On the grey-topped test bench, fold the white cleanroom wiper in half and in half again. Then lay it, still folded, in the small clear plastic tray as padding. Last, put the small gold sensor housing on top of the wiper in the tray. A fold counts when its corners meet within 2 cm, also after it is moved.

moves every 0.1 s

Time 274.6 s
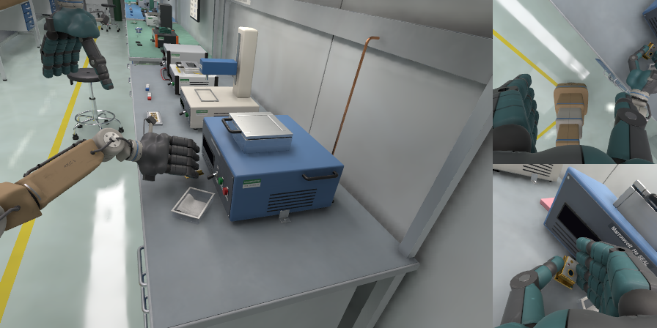C532 R467626459575544550567446449024t500464682i543513684m514513684r486513684l457513684e385599348 L386570478500600500590500456157t500597680i543407683m514407683r486407683l457407683e319528432

R493486478499518503500
R495490470498524503500
R498493466497527503500
R502495465498528504500
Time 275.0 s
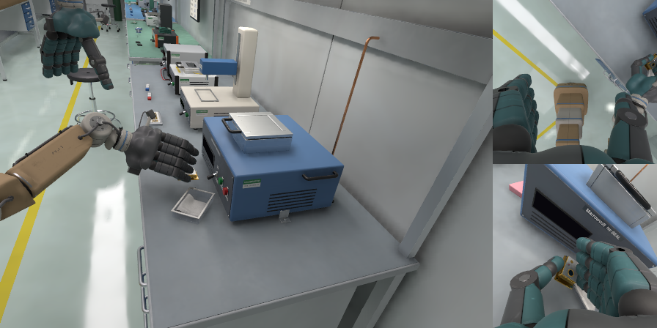C532 R466623447584549524550447431024t500464682i543513684m514513684r486513684l457513684e381598353 L386570478500600500590500456157t500597680i543407683m514407683r486407683l457407683e320528432

R507498468498526504500
R511499471498524503500
R515501473498522503500
R516502474498521503500
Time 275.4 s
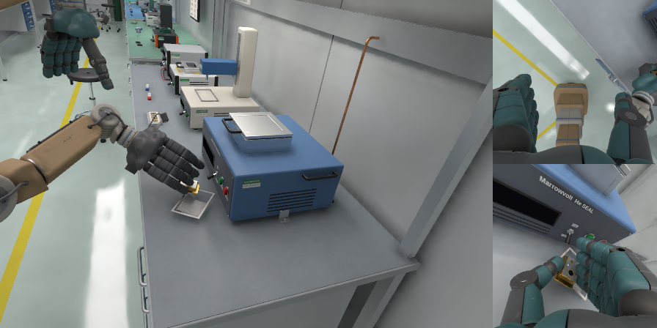C532 R470624434584554493527448419024t500464682i543513684m514513684r486513684l457513684e386593360 L386570478500600500590500456157t500597680i543407683m514407683r486407683l457407683e320528432

R514501478498518503500
R510499483498514502500
R505498490499508501500
hold
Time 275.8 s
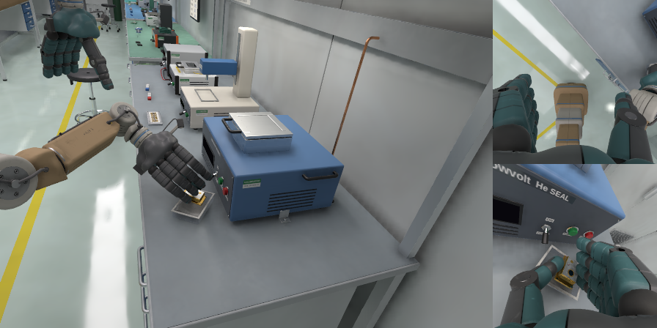C532 R476625427579556475511446416024t500464682i543513684m514513684r486513684l457513684e392588366 L386570478500600500590500456157t500597680i543407683m514407683r486407683l457407683e319528432

hold
hold
R498502499
R499507498
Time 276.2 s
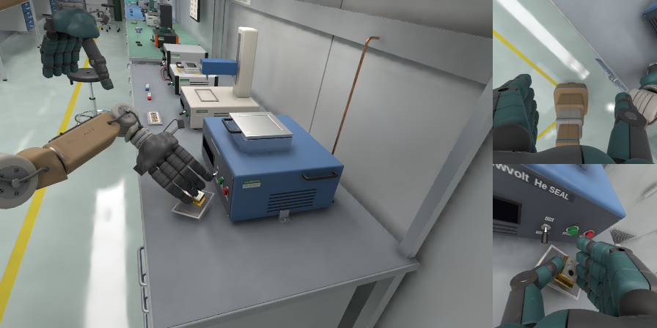C532 R476626427579556474511446416024t500464682i543513684m514513684r486513684l457513684e392588366 L386570478500600500590500456157t500597680i543407683m514407683r486407683l457407683e319528432

R498509498
R498508498
R498506499
R498503499
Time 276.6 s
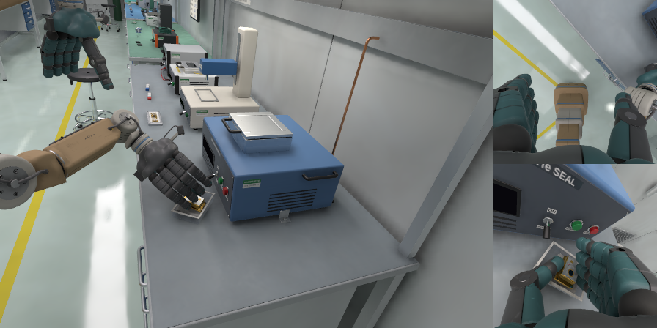C532 R476630427579556474511446416024t500464682i543513684m514513684r486513684l457513684e391588366 L386570478500600500590500456157t500597680i543407683m514407683r486407683l457407683e319528432

R498502499
R499502499
R499500499
Ri500500499m500500499r500500499l500500499
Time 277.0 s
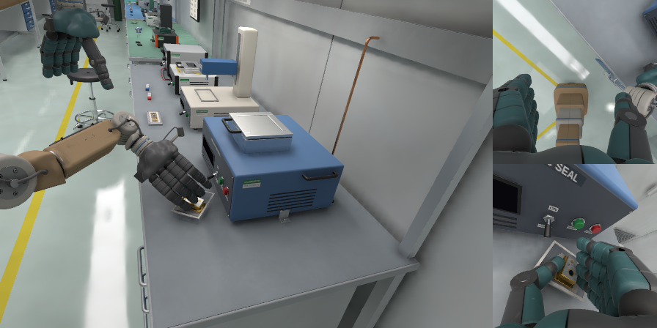C532 R476631427579556475511447416024t500464682i543514684m514514684r486514684l457514684e391588366 L386570478500600500590500456157t500597680i543407683m514407683r486407683l457407683e319528432

Rl500499499
Ri500498499m500498499r500498499
Rt500494500i500504499m500504499r500504499l500504499
Rt500489500i500504499m500504499r500504499l500504499
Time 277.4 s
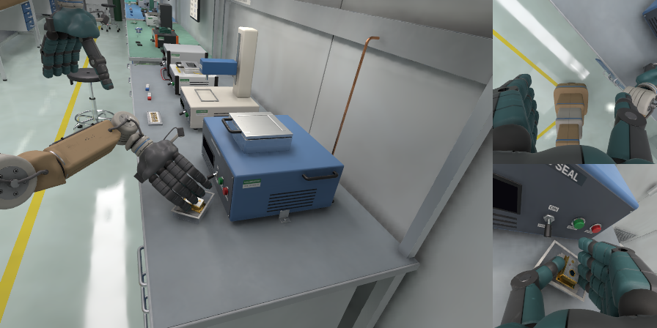C532 R476632427579556475511447416028t500464682i543518684m514518684r486518684l457518684e391588366 L386570478500600500590500456157t500597680i543407683m514407683r486407683l457407683e320528432

Ri500504499m500504499r500504499l500504499
Rt500489499i500504499m500504499r500504499l500504499
Rt500491499i500506500m500506500r500506500l500506500
Rt500494499i500508501m500508501r500508501l500508501
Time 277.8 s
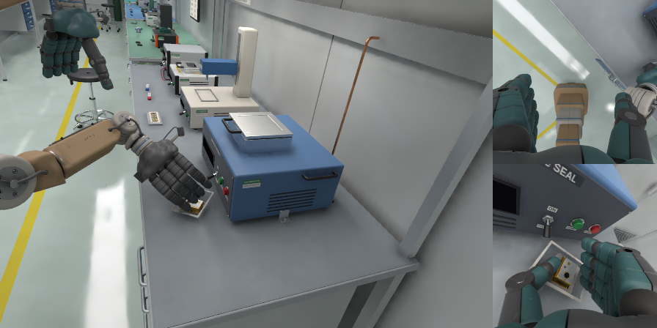C532 R476631426579556475511447416041t500457681i543524683m514524683r486524683l457524683e392588366 L386570478500600500590500456157t500597680i543407683m514407683r486407683l457407683e320528432

Rt500498500i500506501m500506501r500506501l500506501
Rt500503501i500503501m500503501r500503501l500503501
Rt500506503
hold
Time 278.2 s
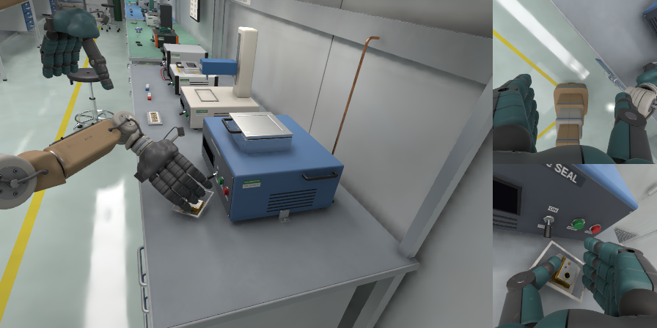C532 R476631427579557475511447416043t500460682i543528684m514528684r486528684l457528684e392588366 L386570478500600500590500456157t500597680i543407683m514407683r486407683l457407683e320528432

Rt500506502
Rt500506501
Rt500505499
Rt500502498
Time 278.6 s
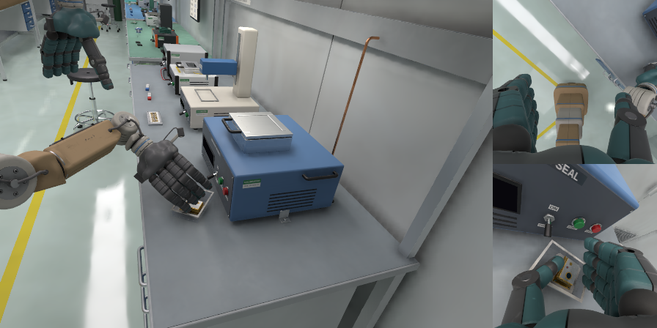C532 R475632427579556475511447416037t500465683i543528684m514528684r486528684l457528684e391588366 L386570478500600500590500456157t500597680i543407683m514407683r486407683l457407683e319528432

Rt500498497
Rt500496498
Rt500495499
Rt500492500
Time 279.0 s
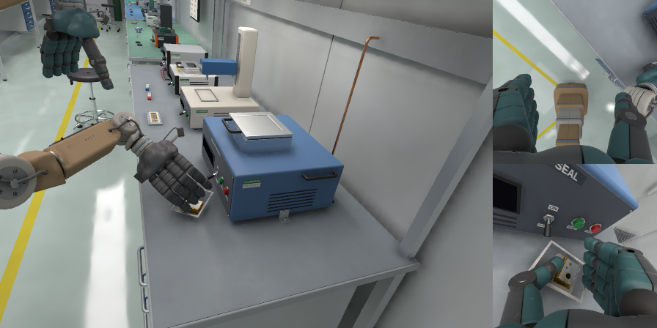C532 R476632426579556475511446416040t500463681i543528684m514528684r486528684l457528684e391588366 L386570478500600500590500456157t500597680i543407683m514407683r486407683l457407683e320528432

R498497500t500491501
R499494500t500491501
R498488500t500493502
R497479499t500499501
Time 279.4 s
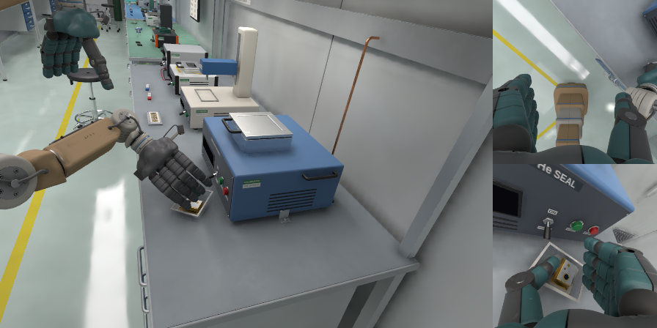C532 R475629427579556475511447416048t500455682i543528684m514528684r486528684l457528684e391588366 L386570478500600500590500456157t500597680i543407683m514407683r486407683l457407683e320528432

R494472496500499500500t500506500i500501500m500501500r500501500l500501500
R491469488500497500500t500509499
R488469479500495499500t500509498 L496499497
R484470468499492499500i500501499m500501499r500501499l500501499
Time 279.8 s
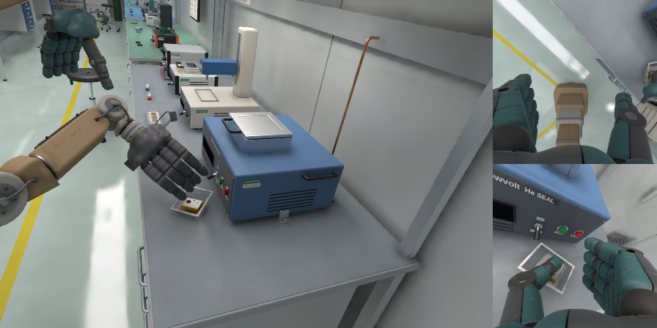C532 R472616421580557480517447417041t500462682i543529684m514529684r486529684l457529684e390592359 L386570478500600500590500456157t500597680i543407683m514407683r486407683l457407683e319528432

R481470460499490499500
R480470456499489499500
R481471459499490499500
R484476466499492500500
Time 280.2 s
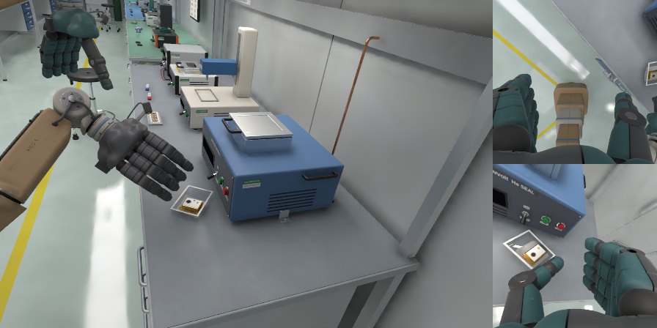C532 R464604404582556493530447421040t500464681i543529683m514529683r486529683l457529683e385602339 L385570477500600500590500456157t500597680i543407683m514407683r486407683l457407683e319528432

R489483476499495500500
R494491488499498499500
hold
R499498500500500500500
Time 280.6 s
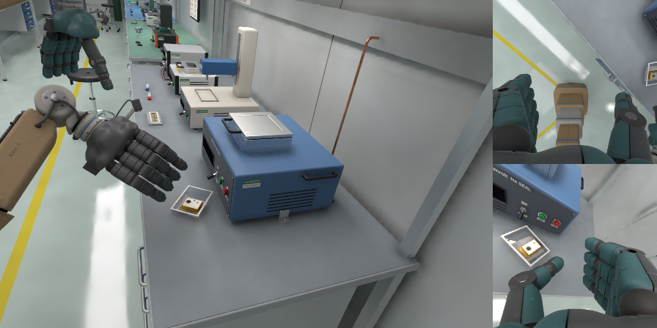C532 R462602399583556496533446422040t500464681i543529683m514529683r486529683l457529683e384603332 L386570478500600500590500456157t500597680i543407683m514407683r486407683l457407683e319528432

hold
hold
hold
hold
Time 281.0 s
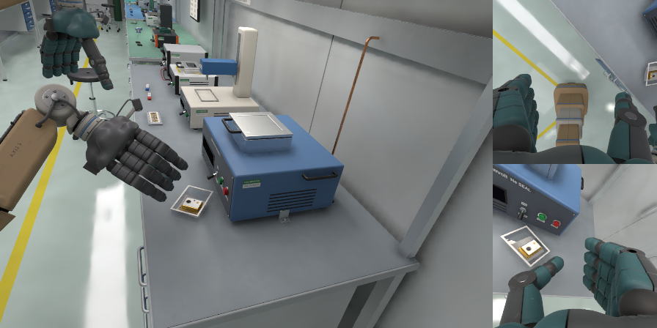C532 R462601399583556496533447422040t500464681i543529683m514529683r486529683l457529683e384603332 L386570478500600500590500456157t500597680i543407683m514407683r486407683l457407683e319528432

hold
hold
hold
hold
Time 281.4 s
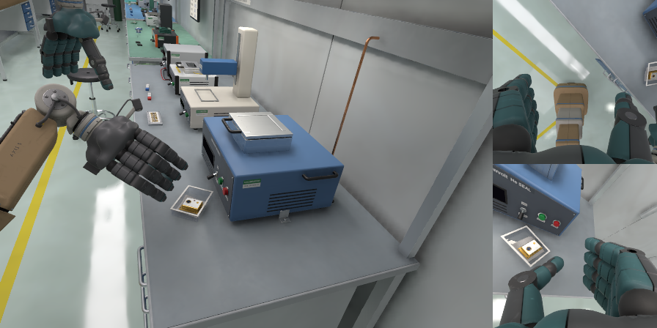C532 R462602399583556496533446422040t500464681i543529683m514529683r486529683l457529683e384603332 L386570478500600500590500456157t500597680i543407683m514407683r486407683l457407683e319528432

R498498499
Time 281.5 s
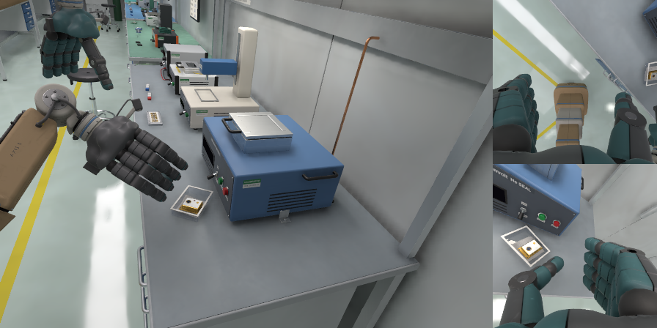C532 R462602399583556496533447422040t500464681i543529683m514529683r486529683l457529683e384603332 L386570478500600500590500456157t500597680i543407683m514407683r486407683l457407683e319528432

done
